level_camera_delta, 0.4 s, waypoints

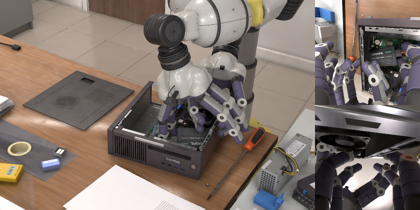R 178 827 1159, -21 50 -84, 98 5 -21, 39, tips 29 -33 234, 29 32 234, -29 32 234, -29 -32 234. L 153 842 1131, 37 92 -10, -85 38 37, 202, tips 30 115 234, 29 -115 234, -29 -115 235, -29 115 235. Camera 930, 1 55 84, 100 -2 0

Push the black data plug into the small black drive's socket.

R500500500500500500501t500500501i500500500m500500500r500500500 L495500502500500500499t500500500m500500499r500500500
